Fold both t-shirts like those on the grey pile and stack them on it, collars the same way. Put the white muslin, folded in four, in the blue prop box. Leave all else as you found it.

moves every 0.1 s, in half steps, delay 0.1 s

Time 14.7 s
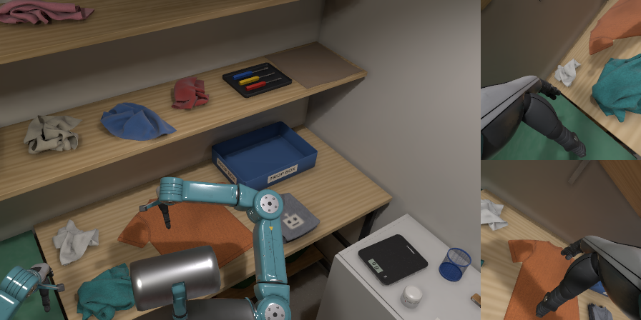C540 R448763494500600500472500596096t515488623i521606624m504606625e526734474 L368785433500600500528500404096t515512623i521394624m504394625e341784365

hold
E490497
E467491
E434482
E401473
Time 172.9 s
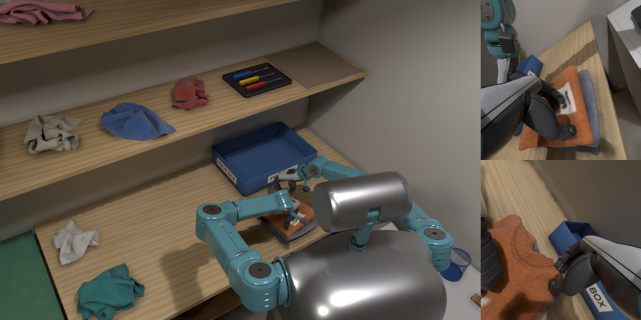C540 R555808567495600507415492552023t515528624i521566625m504565625e630748505 L558808527500600500458500409048t515484624i521422625m504421625e487744467

R488502515507504504500 Lm500501500
R490502514505504503500
R491502512505504503500
R494502507t501503500
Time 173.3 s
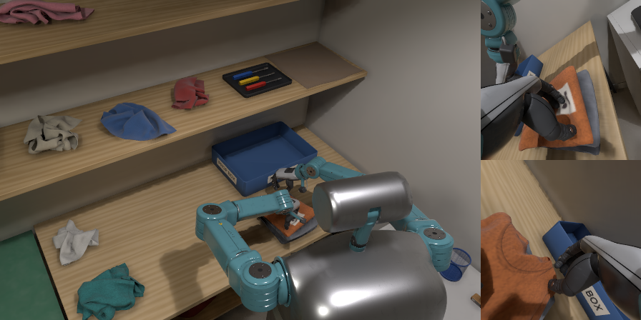C540 R553808571493599511417488555024t515526624i521565625m504565625e627749505 L558808527500600500458500409047t515484624i521422625m504422625e487744467

hold
hold
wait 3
R498502501
Rt500501500 Lm501500500
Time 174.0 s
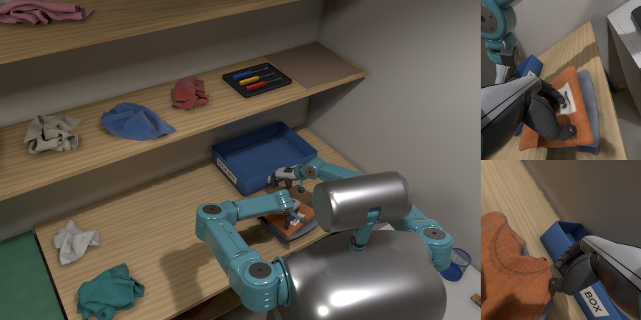C540 R552808572492599513418486556022t515528624i521565625m504565625e627749505 L558808527500600500458500409047t515484624i521422625m504422625e487744467

hold
hold
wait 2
R501480498496500499500 L498482499m499500500
R503460497494502498500t501500500e510472511 L496464499
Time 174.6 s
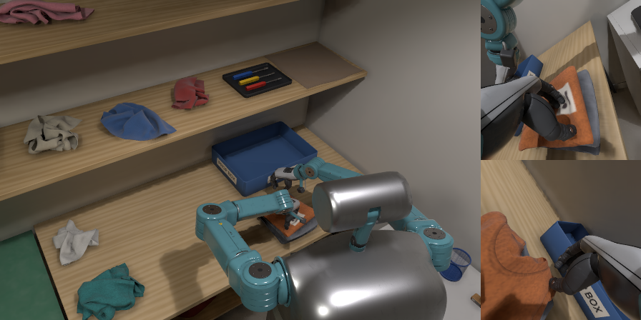C540 R552808572492599513418486556022t515529625i521565625m504565625e626749505 L558808527500600500458500409047t515484624i521422625m505422625e487744467

R505452495495502497500t500499500e511464511 L492456498500498500500
R506458491493502496500 L489458495500496500500
R511462490495502497500 L483460493500492500500
R515462490496504499500 L478462490500490500500e479474494
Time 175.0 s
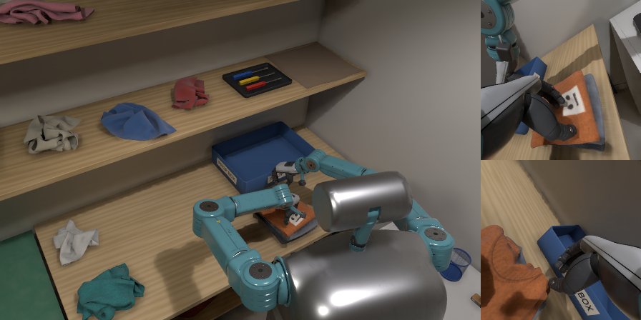C540 R553800570494599509418490557022t515528625i521565625m504566625e628743506 L557800526500600500459500409047t515484624i521422625m504422625e484740467

R522464487496504499500 L470464488500490500500
R526464486497504497500 L463466484500488500500
R531468485495504497500 L453466481500488500500
R535470485 L445468479500488500500
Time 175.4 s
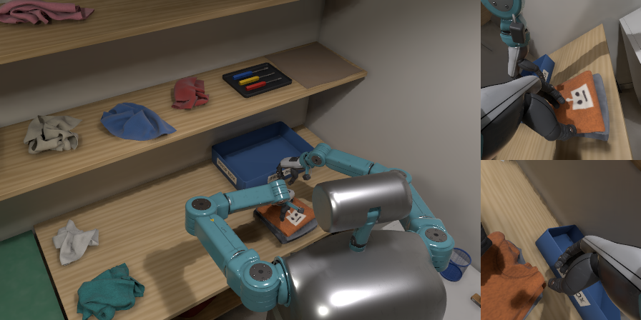C540 R557792568496600507420493560022t515528625i521565625m504566625e636739508 L551792524500600500466500406047t515484624i521422625m504422625e478735465

R541472484496504499500 L438472477498488501500
R548474484497504497500 L434476474498488501500
R550480484495504497500e549480494 L429480473500488500500e450482454
R550484484 L425484472500488500500e448484447
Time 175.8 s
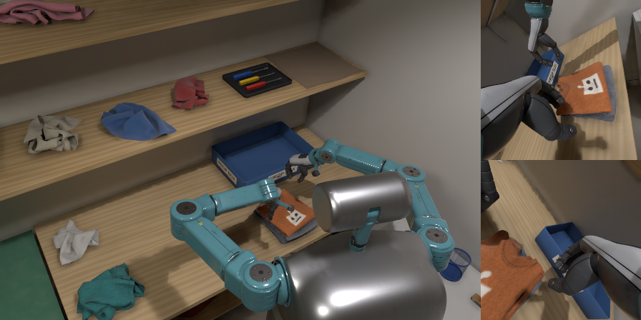C540 R566786564498600504422496562022t515528625i521565625m504566625e646735508 L538786519500600500475500403047t515484624i521422625m504422625e469732457

R550488482496502499500 L425488470498490499500e454488446
R550492482496504499500 L427492470498490499500e455492443
R549494486496504499500 L431496473499490502500e459492444
R542496489497502497500 L438498477499492502500
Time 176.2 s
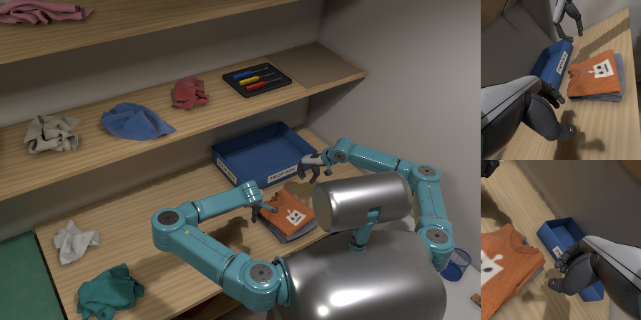C540 R577783561499600502423498564022t515528625i521565625m504566625e657732506 L522783512501600500483500401047t515484624i521422625m504422625e458729445

R525500492 L462500486
R509500496498500499500
hold
R499500502
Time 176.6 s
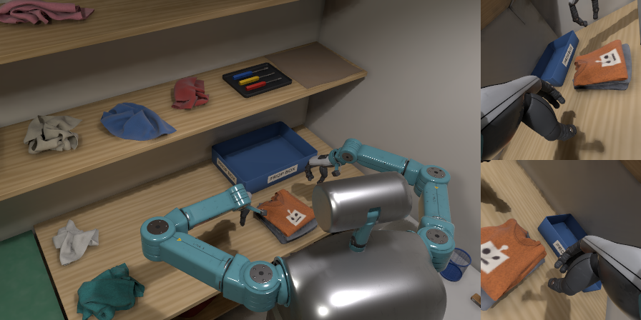C540 R583782559500600500424500565022t515528625i521565625m504566625e662732504 L513783509500600500486500401047t515484624i521422625m504422625e453729438

R498502499 L501500502t500498500i500503500m500503500
R496506493500496500500 L512502509500496500500t500492500i500509500m500508500
R494510484500490500500 L523504516500494500500t500488500i500512500m500512500
R493514481500488500500 L531506523500492500500t501497500i500502500m500501500
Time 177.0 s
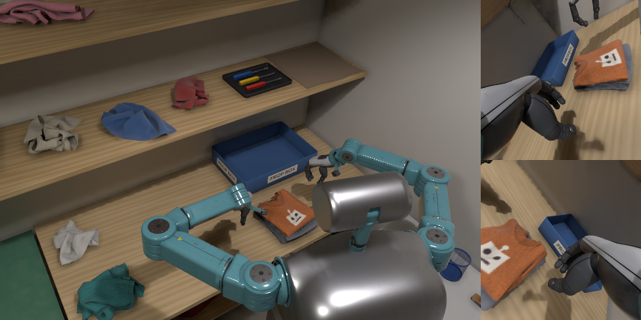C540 R582783558500600500423500564022t515528625i521565625m504566625e662732504 L514783510500600500488500401041t515482624i521426625m504425625e454729439

R491516479500486500500 L535508526500490500500t501486497i500509498m500504499
R488516474500484500500 L538512529500490500500t500498500i500503500m500504500
R488518474500484500500 L537514531500488500500t500498500m500505500
R486520474500484500500 L539516531502488501500t501494499i500505499m500503499
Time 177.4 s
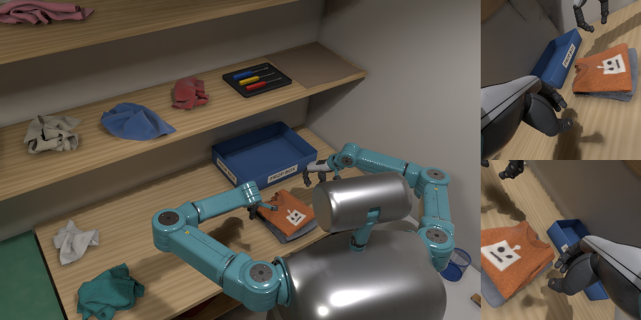C540 R580786554500600500417500556022t515528625i521565625m504566625e662734504 L521785515500600499494499400021t515470623i521435625m504432625e460731448

R484522473500482500500 L541516532502488501500t500501501i500499500m500501500
R484522475500480500500 L541518532500488500500t500496499i500504499m500502500e544508543
R484524475500480500500 L543520534500488500500t499504501i500497501m500499501e547508541
R482524475500482500500 L542522536500488500500e550512538
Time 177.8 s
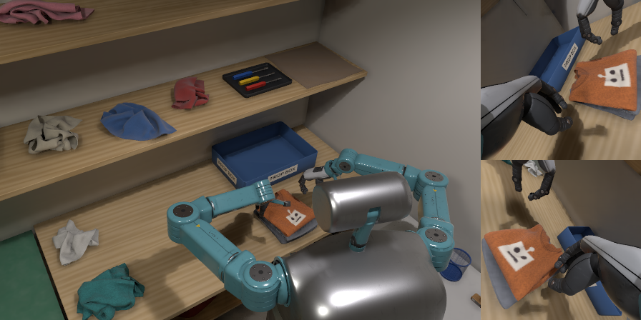C540 R577791548500600500410500544022t515528625i521565625m504566625e662737504 L530788522500600499503499400018t515469624i521437625m504435625e469733458

R480522474500482500500 L544524537500490500500e554516537
R480522474500480500500 L544526537502490501500e553518533
R481524476498480499500 L541528534502490501500e552520528
R486526484498482499500 L530530527502492501500e540518519
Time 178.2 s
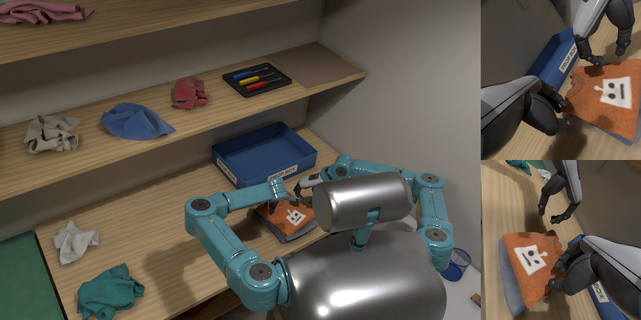C540 R573796542500600501405500531022t515528625i521565625m504566625e660739504 L539793530500600499512499401022t515472624i521435626m504434625e481736466

R490528489500486500500 L517532521502494499500
R495532495500492500500 L505538514501496498500
R500534500 L500540508500498500500
R500536500 L497540503
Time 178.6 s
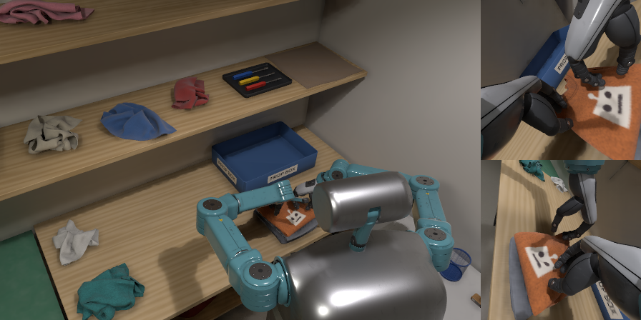C540 R571802540500600500402500521022t515528625i521565625m504566625e657743504 L544801535500600500517500401022t515472624i521435626m504434625e488741469

R500532500 L497536503
R500522500 L498522501
hold
hold
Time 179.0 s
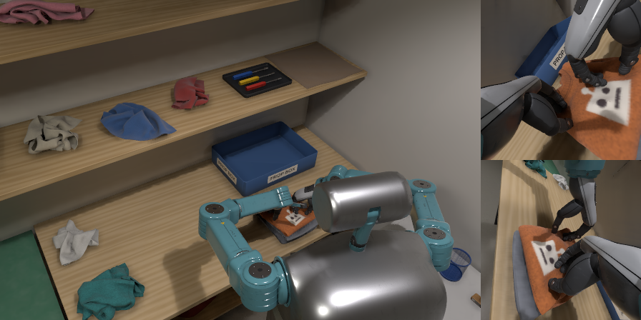C540 R571808540500600500402500521022t515528625i521565625m504566625e656746503 L543808535500600500517500401022t515472624i521435626m504434625e489745468

hold
L495500505
L491502510
Ri500501500 L490502514
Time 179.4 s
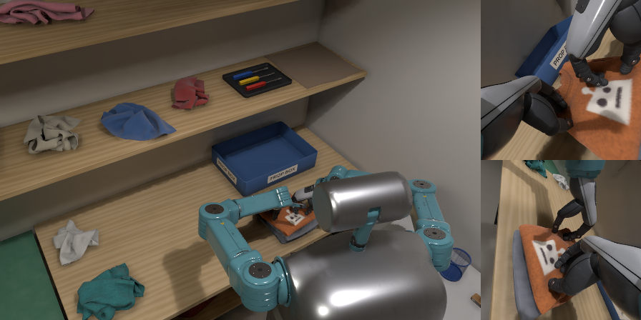C540 R571808540500600500402500521022t515528625i521565625m504566625e656746503 L542808536500600500517500401022t515472624i521435626m504434625e489745468

L490502516
L487500517
L487500517
L485502519
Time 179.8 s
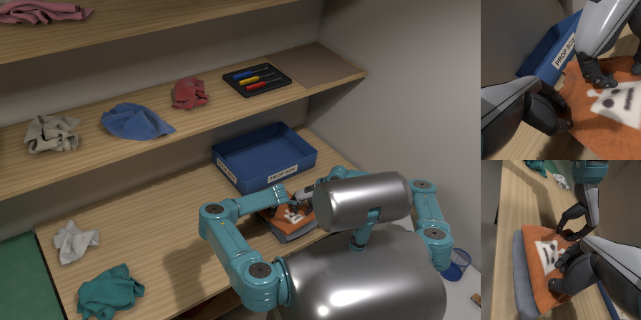C540 R571808540500600500402500521023t515528625i521566625m504566625e656746503 L540808539500600500517500401022t515472624i521435625m504434625e489745468

L484502521e501492502
L484502521
L484500521502500501500
Ri501499501 L486502521504500501500i501498500
